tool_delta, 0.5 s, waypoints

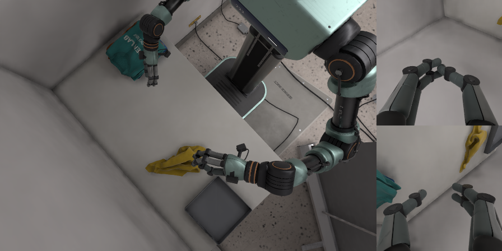R -164 1115 319, -14 76 -63, 38 -55 -75, 50, tips 0 -34 145, 12 33 147, -12 33 146. L 27 784 -22, -91 39 18, 21 77 -60, 0, tips 0 5 142, 12 -4 146, -12 2 143. Base. Camera 1322, 0 99 10, 100 0 0

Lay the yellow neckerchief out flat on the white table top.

R500503504500500500501t500500500i500501500m500500500 L497506499500500500500t500504502i500500500m500490504 B556489430
